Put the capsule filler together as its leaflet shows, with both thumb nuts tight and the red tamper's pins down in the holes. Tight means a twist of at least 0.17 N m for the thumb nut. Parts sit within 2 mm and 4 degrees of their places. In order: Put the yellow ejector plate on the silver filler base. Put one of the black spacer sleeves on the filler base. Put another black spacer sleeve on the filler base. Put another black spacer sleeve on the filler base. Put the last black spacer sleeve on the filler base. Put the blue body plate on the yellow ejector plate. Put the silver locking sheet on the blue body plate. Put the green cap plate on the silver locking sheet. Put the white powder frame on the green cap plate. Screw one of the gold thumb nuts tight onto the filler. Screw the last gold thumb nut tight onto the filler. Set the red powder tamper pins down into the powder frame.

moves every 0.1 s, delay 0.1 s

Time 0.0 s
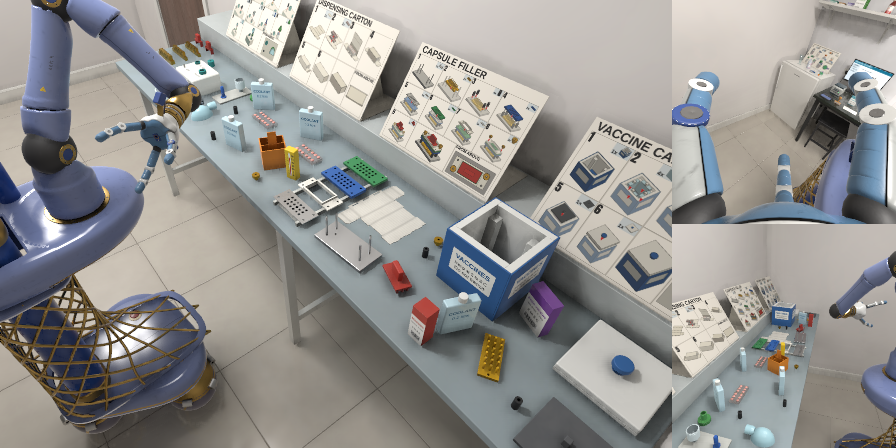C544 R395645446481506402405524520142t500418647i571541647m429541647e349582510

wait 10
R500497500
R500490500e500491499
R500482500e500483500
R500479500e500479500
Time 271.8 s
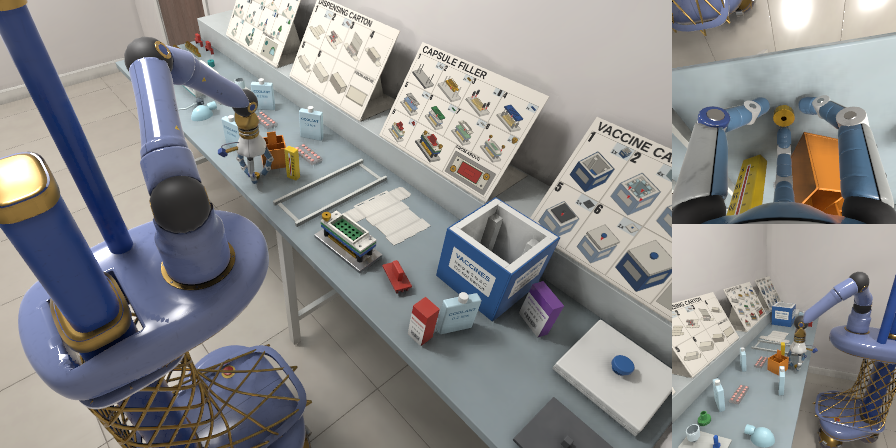C544 R437723535500600500501500600038t500473647i524513646m476514647e400606485

Rt500503500i498499500m503498500
Rt500509500i493496500m507496500
Rt500512500i490495500m510494500
Rt500503499i497499499m503498499
Rt500508496i490494495m511494495
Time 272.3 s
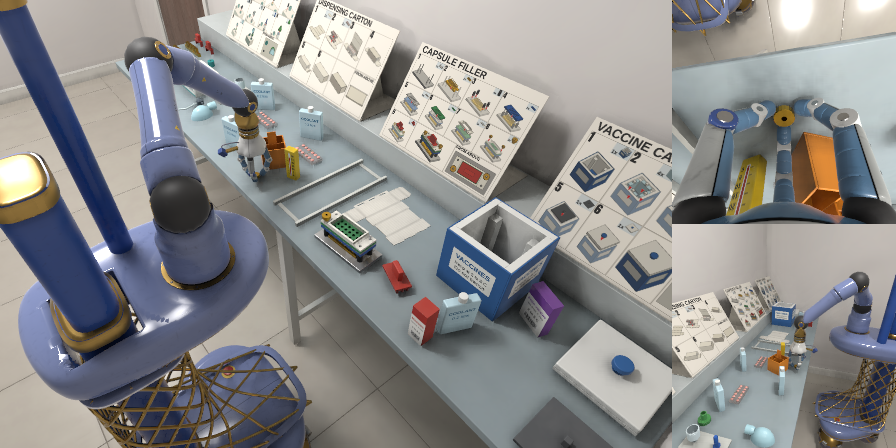C544 R437723535500600500501500600022t500482647i517510647m483510647e400606485

Rt500505498i496497498m505497498
Rt500511496i488493495m512493494
Rt500516493i481490490m519489489
Rt500517492i479488488m521487487
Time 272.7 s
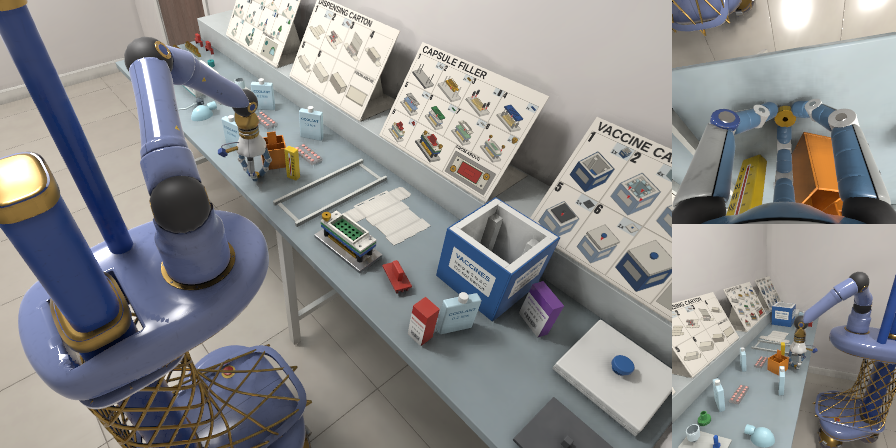C544 R437723535500600500501500600018t500484646i515508645m485509646e400606485

Ri479489488
Rm522487487
hold
hold
R501485499
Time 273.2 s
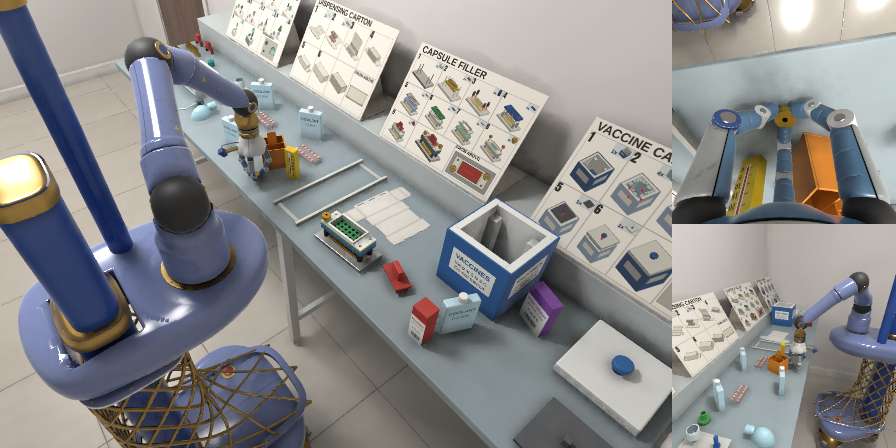C544 R437723535500600500501500600017t500485646i515508645m485509646e400606485

R502469498502500500500
R507459494507500497500
R513455490512501494500i479491489e494461467
R519460485514501492500
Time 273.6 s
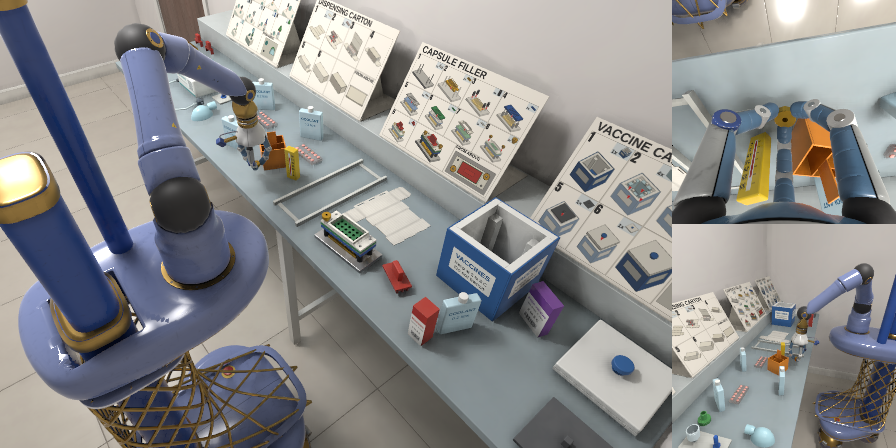C544 R440707533505599511501489599017t500485646i515508646m485509646e399592475

R523469482514501490500
R529475480514501488500
R533479477513501487500
R538483473510502488500
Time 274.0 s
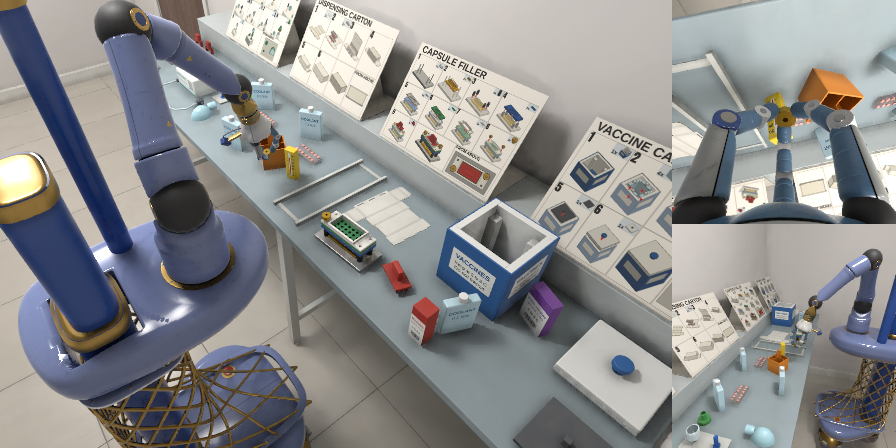C544 R452694525521593532498468595017t500485646i515509646m485509646e405577460

R542486471506502489500
R544489469500502491500
R544492468496503493500
R543495467495503495500
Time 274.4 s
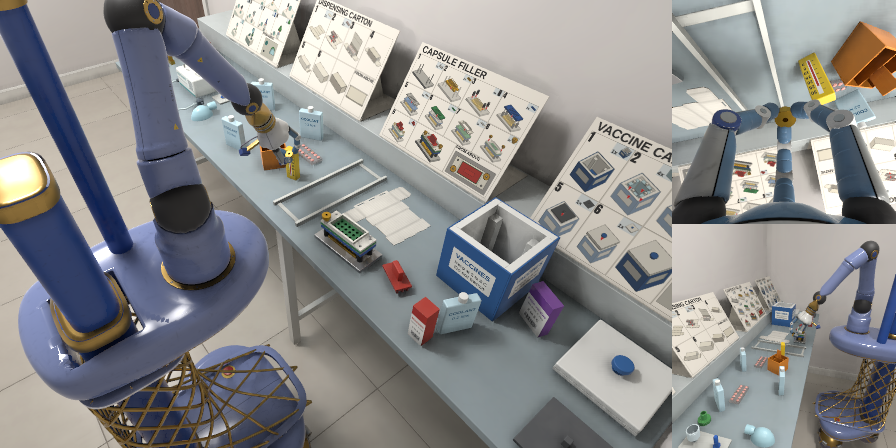C544 R471689512533588533496466594017t500485646i515509646m485509646e415571452

R543498465494503495500
R542499463494503495500
R539500462494503496500
R539501461493503497500i479491487m522487486e514500502
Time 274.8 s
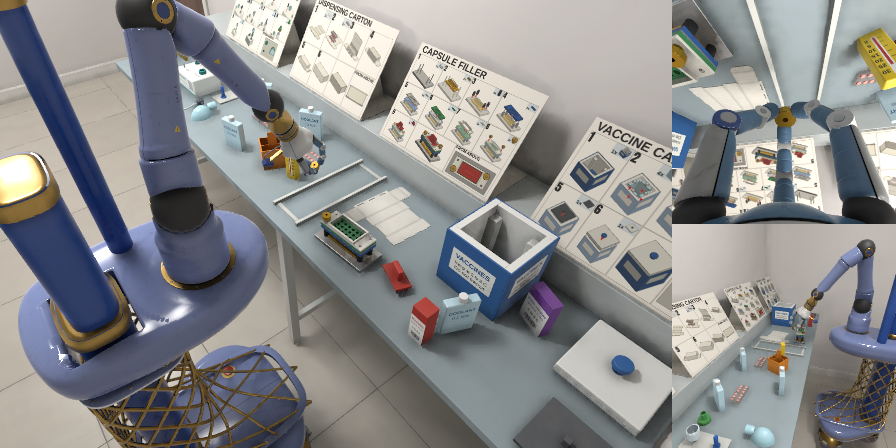C544 R489688496540588525498474596017t500485646i515509646m485509646e423569450

R539501460492502499500e514502504
R536501460491502504500e517504507
R535501459490502509500e520507513
R532502461490501513500e525510516
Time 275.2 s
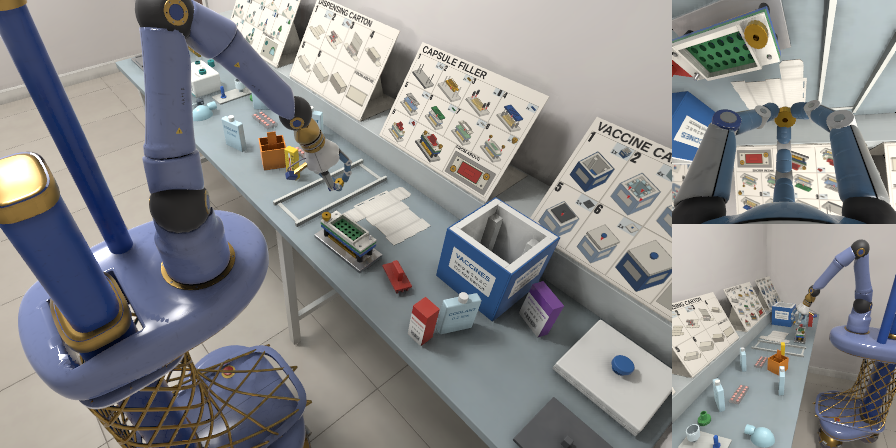C544 R505688478534593512501486599017t500485646i514509646m484509646e431570452

R530502463491501516500e532513516
R529503463493501517500
R529505462494500517500
R526509464496500513500
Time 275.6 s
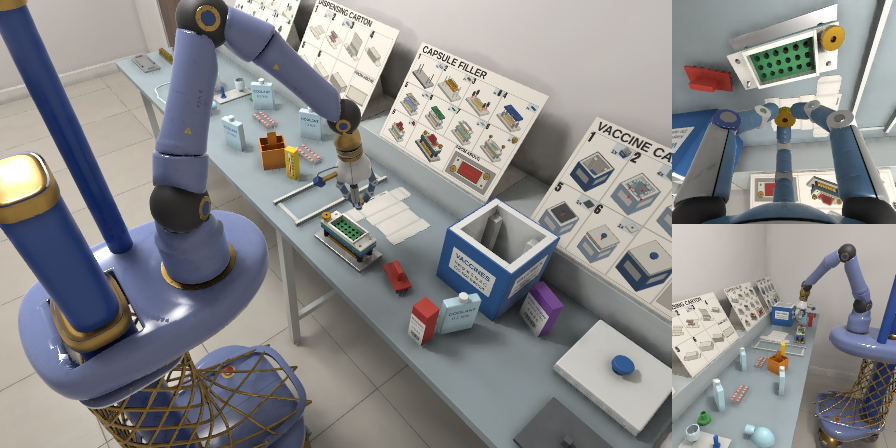C544 R517691462509600501504498600017t500485646i514509645m484509646e447577458

R522513469498501509500
R514516481
R506518492500500501500
R501512498e508507505
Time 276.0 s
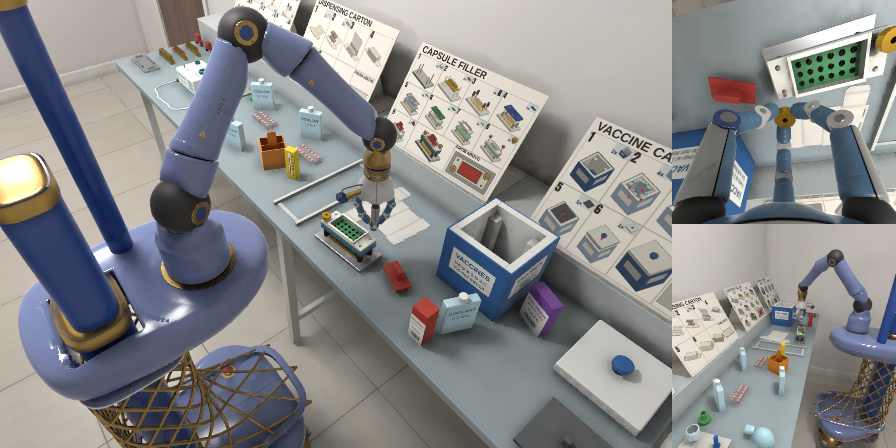C544 R523698453500600500505500600017t500485646i514509645m484509646e460583459

R500505500500500500500e502504504
Re500501501
hold
hold
hold
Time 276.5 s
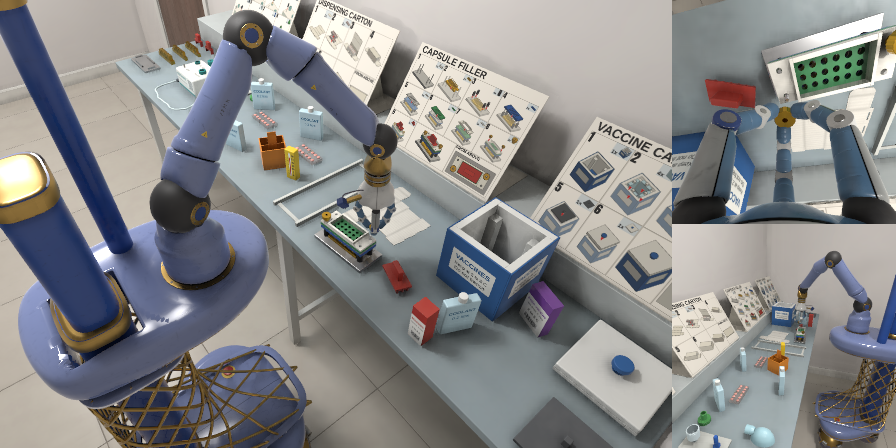C544 R523699453500600500505500600017t500485646i514509645m484509646e461584460

R496503499
R492506499
R494506499t499515492i480491488m523489486
R498504500
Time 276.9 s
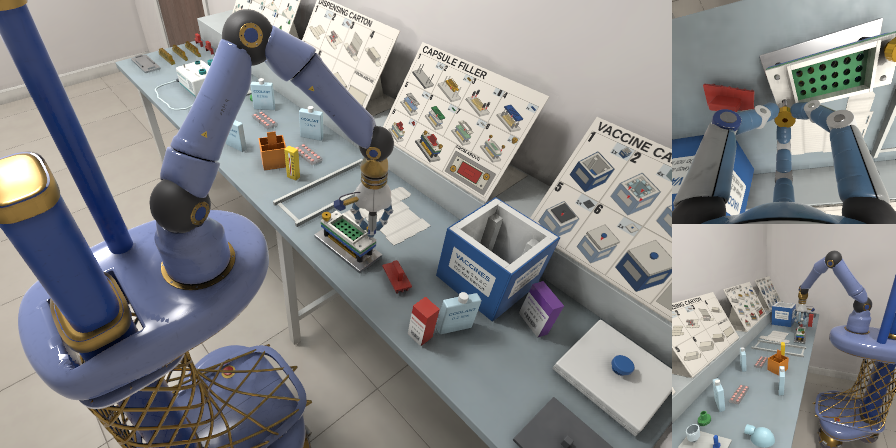C544 R521701452500600500505500600017t500485646i514509645m484509646e460583460

R500503500
R500503500
R500503500
R500503500
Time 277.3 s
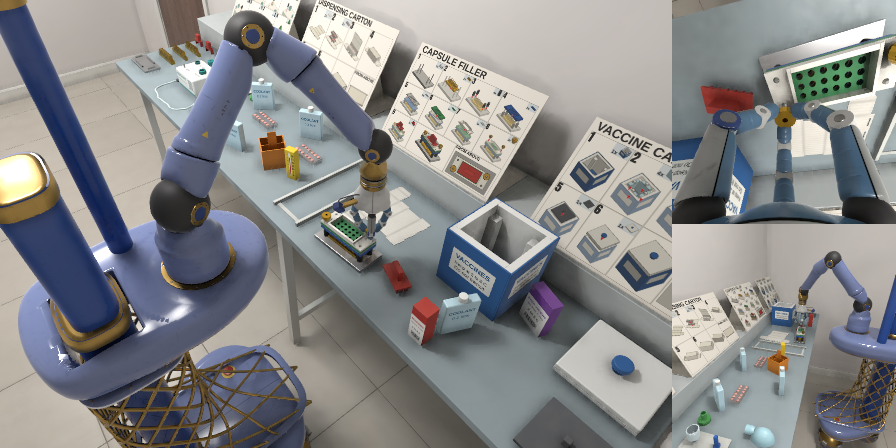C544 R521703452500600500505500600017t500485646i514509645m484509646e461584460

R500503500
R500503500
hold
hold
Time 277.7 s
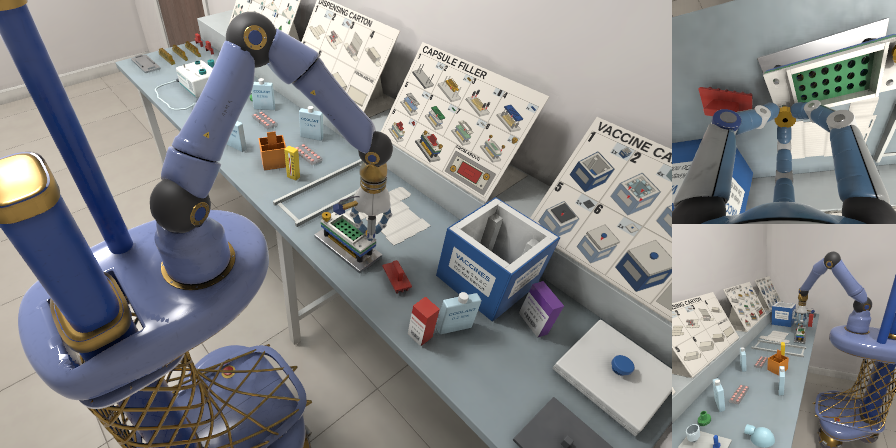C544 R521704452500600500505500600017t500485646i514509645m484509646e462585461

hold
R500502501
R501503501500504500500
R501502501500523500500
R500500502501542500500e495509515
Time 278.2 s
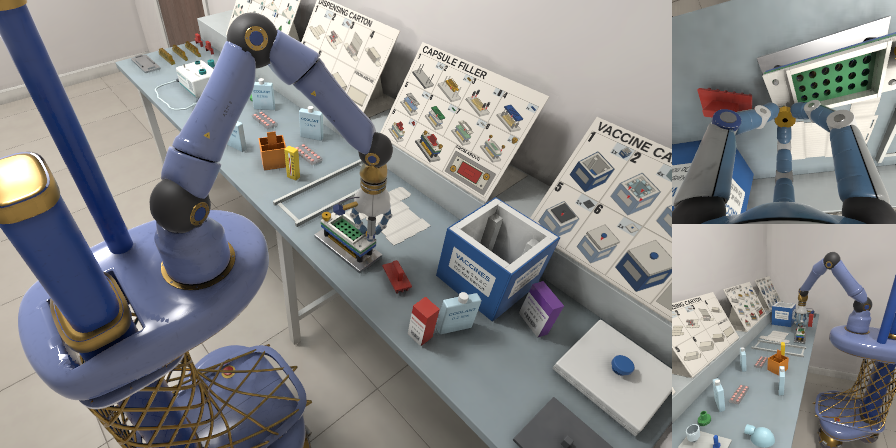C544 R521705452500600500512500599017t500485646i515508646m485510646e462586462

R500500502501551500500t499515493i478493489m523487485
R500500501501553501500
R500500501501552501500e495513518
R500500501501552500500
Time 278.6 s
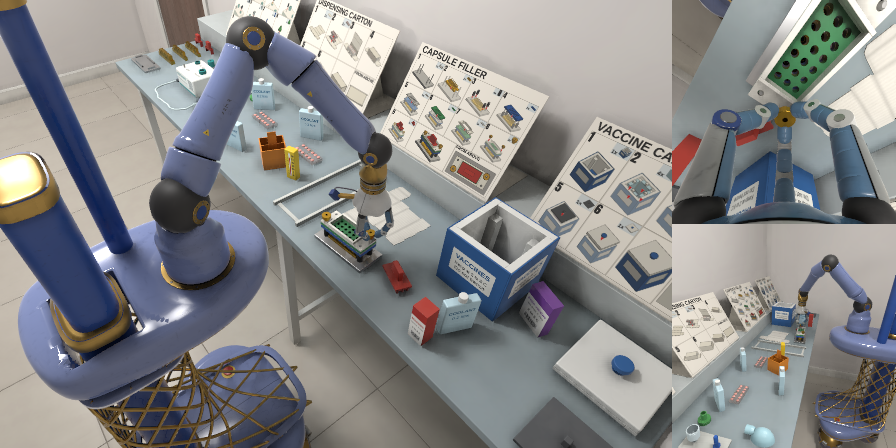C544 R521705452500600500577500563017t500485646i515509646m485510646e459591470

R500500501501552500500
R501500501501552501500e495515516
R501501501500552501500
R500501501500552501500
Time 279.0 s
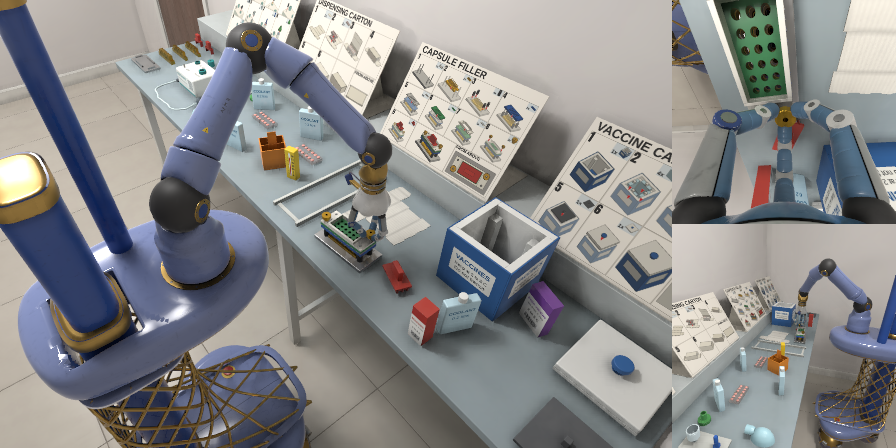C544 R521705453500600500599500489017t500485646i515509646m485510646e457597477

R500501500501552500500e496515513
R500501500501552500500
R500501500500552501500t499514493i478493488m522487486e496516513
R500501500500552501500
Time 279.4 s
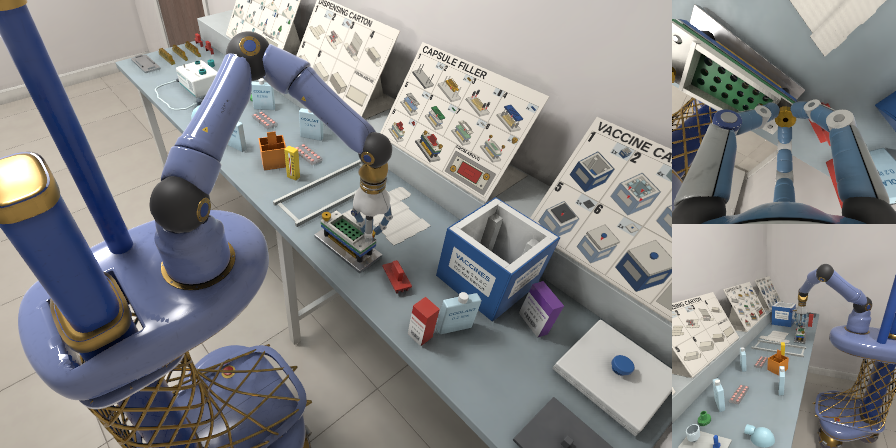C544 R522705453501600500562500421017t500485646i515509646m485510646e455603482

R499501499500552501500e497515510
R498501499501553501500
R498501499501552501500t499514493i477493487m523486485e497514509
R498501499500552501500
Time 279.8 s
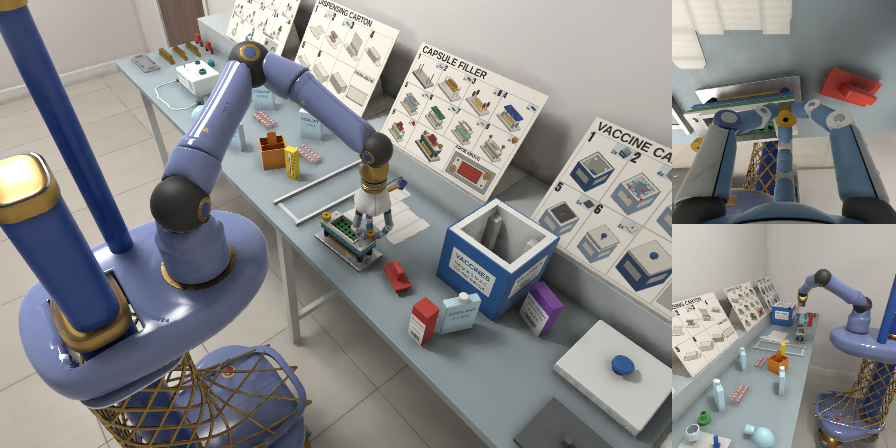C544 R522705453501600500486500401018t500485646i515509646m486510646e454610486

R498501500500552501500
R497501500500553501500e498513507
R497501500500553501500
R497501500501552501500e498513506
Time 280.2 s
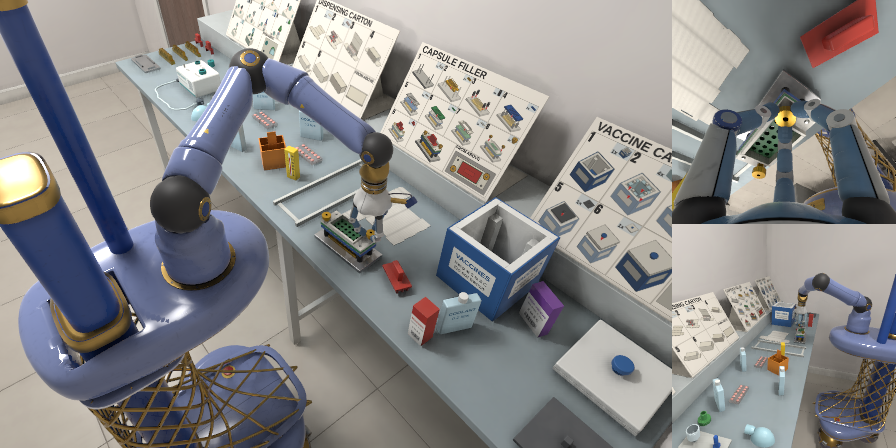C544 R522705453501600499419501441017t500484646i516508646m486509646e453615489

R497501500501552501500
R496501501500550502500e499512505
R497501501501538502500e498509505
R497501502501525501500t499516492i477496488m522487485
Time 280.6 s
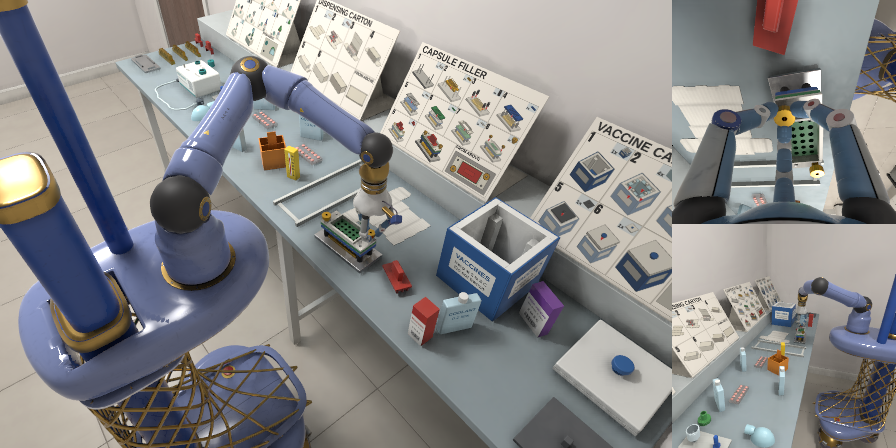C544 R522705452501600499401501511018t500483647i515508646m486508646e453620491

R497501502500519501500
R497501502500517501500
R497501501500517501500e499515505
R497501502501516501500e498549513
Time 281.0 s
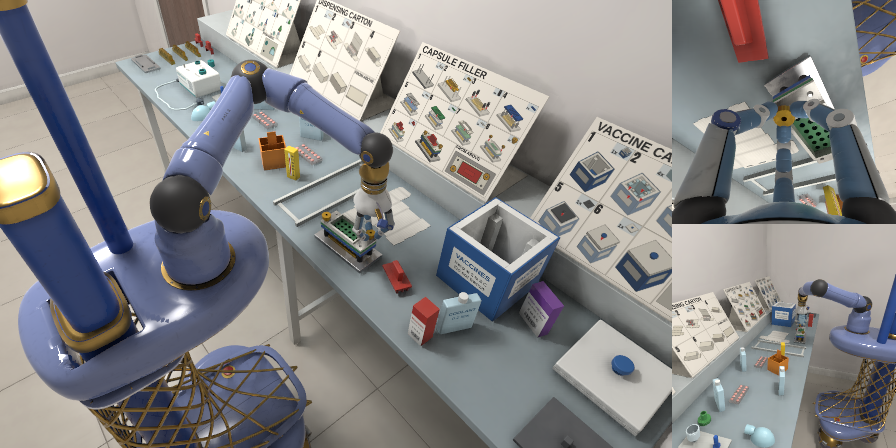C544 R522705452501600499409501540018t500483647i515508646m485508646e452623492

R497501503501509501500t499516492m521488487e498546511
hold
R497501502t499517492m522488486
hold
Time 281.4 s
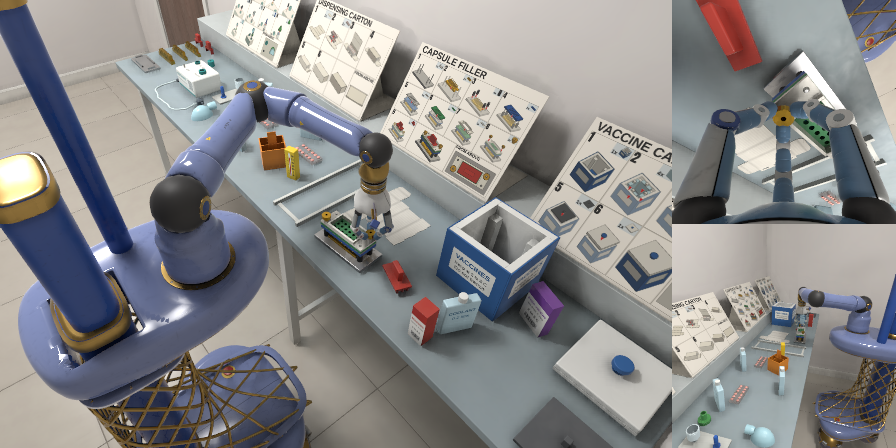C544 R522704452501600500414501551018t500483647i515507645m485507646e452635495

Rt499512494i486495493m516492491
R497499502500499501500t500504499i495499499m505497498
R497497502t500499500i500501500m499500500
R498496501500498501500i501502500m499501500
R498496501500493500500t500500499m498502500
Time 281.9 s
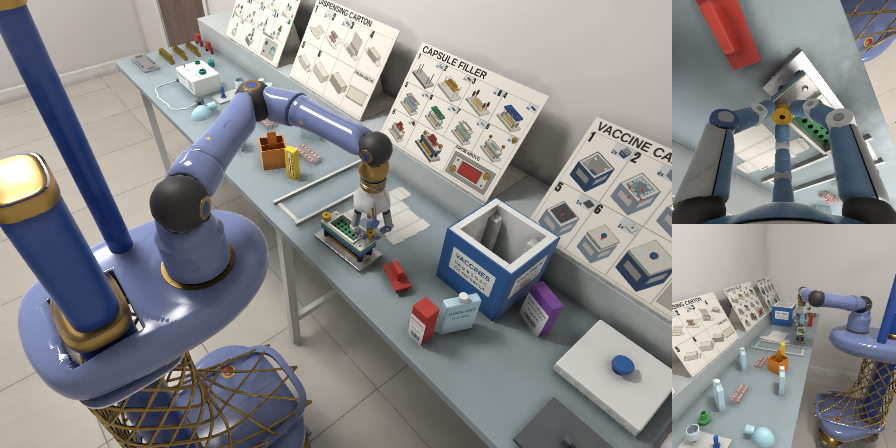C544 R522704453501600499413501550022t500478648i516508646m484507646e452634495

R499497500500474500500t500500499i502502500m498502500e500495499
R499498500500455500500t500497498i504503500m496503500e500494499
R500499500500447500500m496503500e502494498
R500500500500447499500
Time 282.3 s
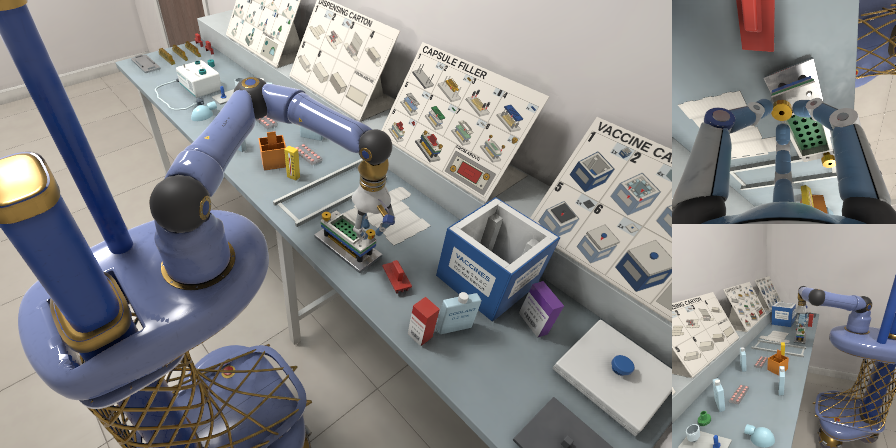C544 R521703453500600500400500496029t500476647i519510646m481510646e451632495

R500500499500447499500i502502501m498502501e500494499
R499500499500447500500t500501500
R500500500500446499500m500501500e499493499
R500500500500446499500
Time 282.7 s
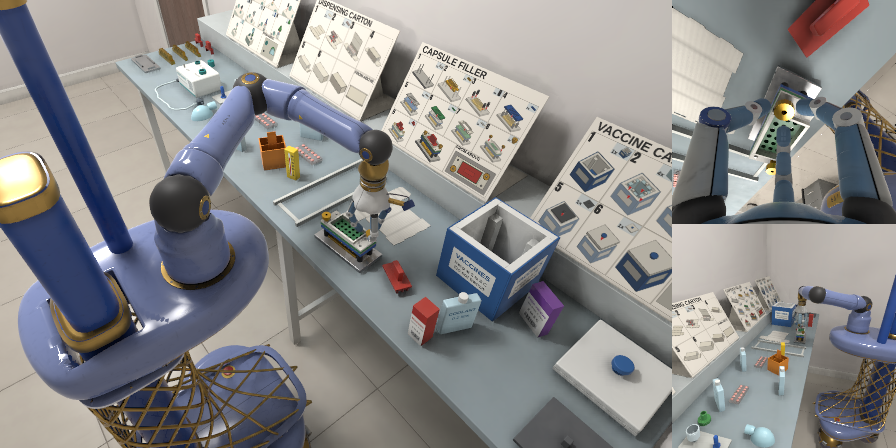C544 R521703453501600500435500424033t500475646i521512647m479512647e452629494

R500499500499447499500e500493498
R501499499500447499500
R500500500500447500500e501493498
R500500500500447499500
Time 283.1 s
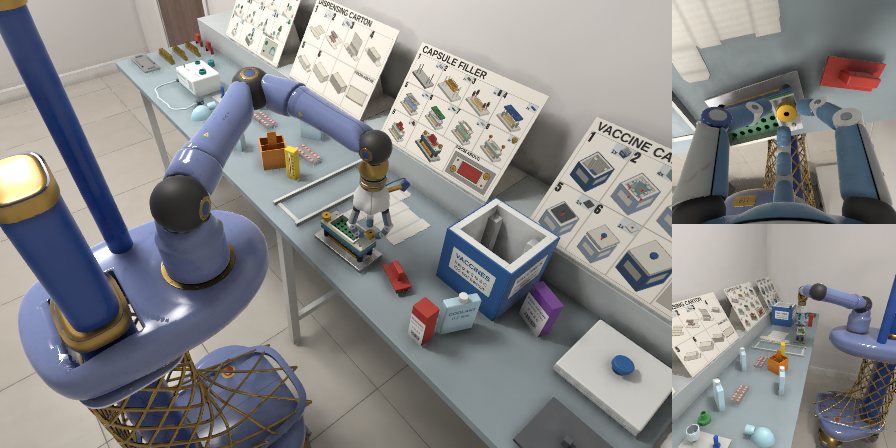C544 R521703453500600500510500401032t500476646i521512647m479512646e452625493

R500500500500447499500e500492498
R500499499500448499500
R500499500499447499500e500491497
R500500500499447499500
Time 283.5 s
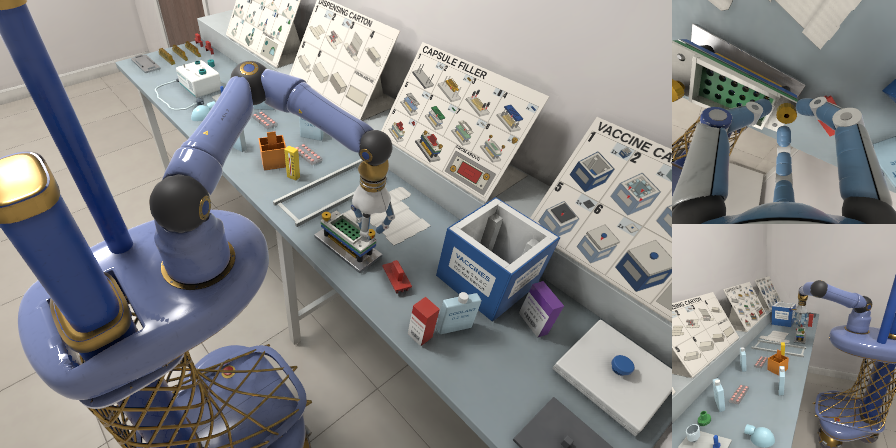C544 R521703453501600500579499438032t500476646i521512647m479512646e452621492

R500500500500447500500e502491496
R500500499500447500500
R501499500500447499500e501489495
R500499500499447499500
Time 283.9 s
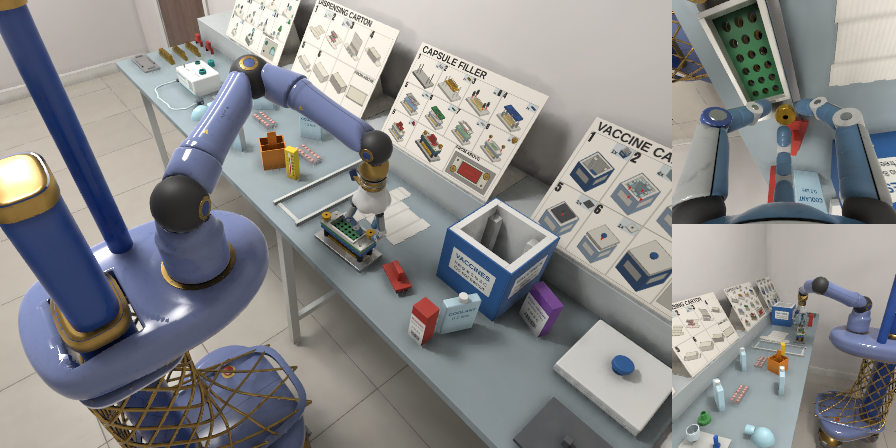C544 R521703453500600500599499515032t500476646i521512647m479512646e453616490

R500500500499447499500e501489495
R500500500500447499500
R500500500500447500500e502488494
R500499500499447499500
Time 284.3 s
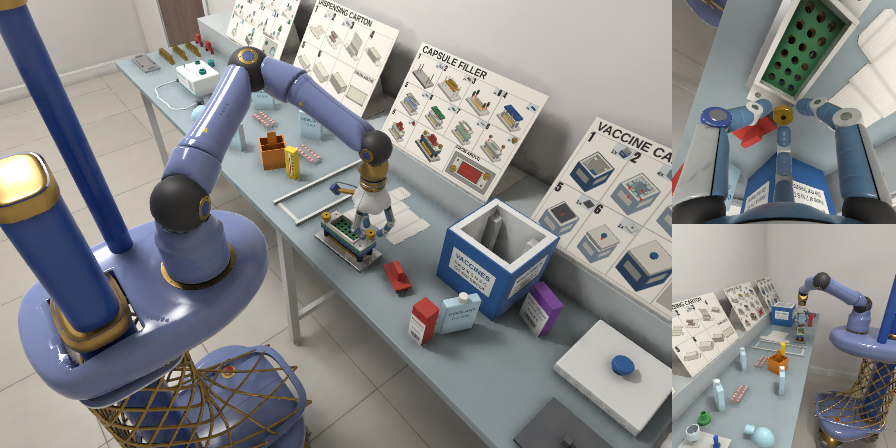C544 R521703453500600500557500582032t500476646i521512647m479512646e453610487

R500499500499447499500e500487493
R500499499499447499500
R501499499499447499500e503487491
R500500500500448500500
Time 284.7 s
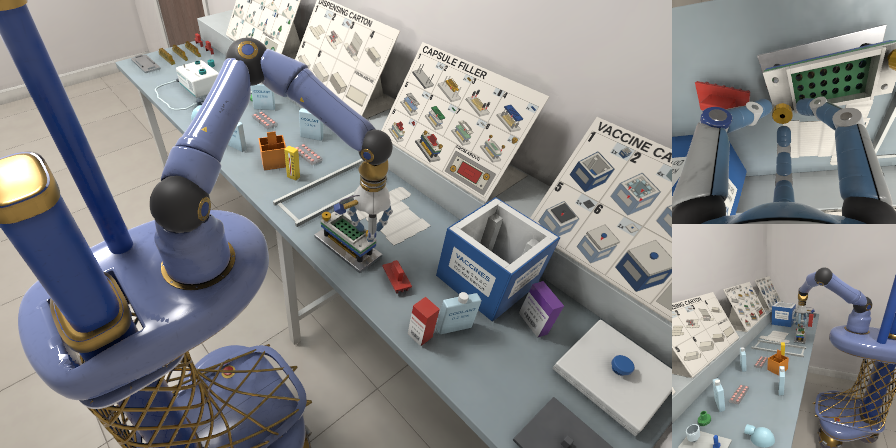C544 R522703453501600500480500598032t500476646i521512647m479512646e454604483

R500500500500447500500e503486489
R500499499499448499500
R499500498499454499500e510464465
R499501498499459500500e522445434
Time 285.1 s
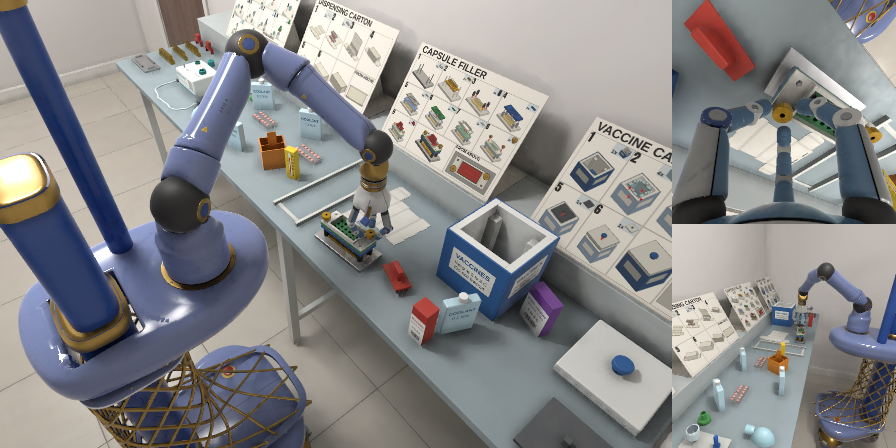C544 R521704452500600499417500556032t500476646i521512647m479512646e457594474

R503497499500468499500
R504495501500484498500
hold
R499500501
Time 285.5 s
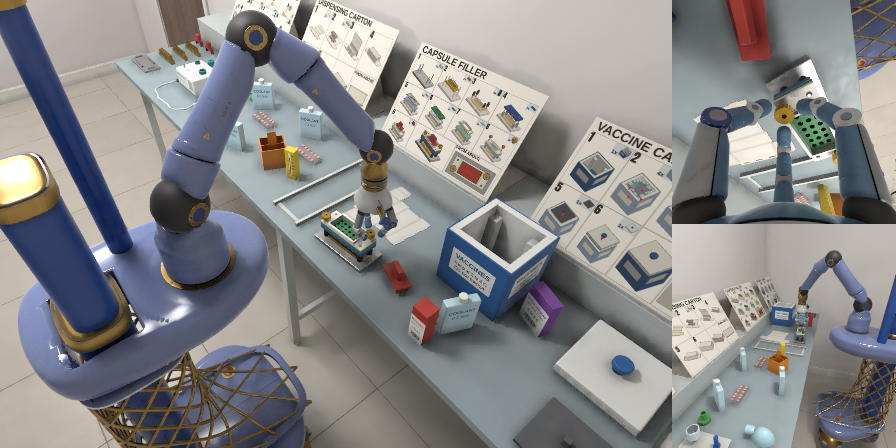C544 R521703453501600499404501529032t500476646i521512647m479512646e462583458

hold
hold
Rt500502500i498498500m501499500e502498493
R500500500500501500500t500507500i495497500m506496500
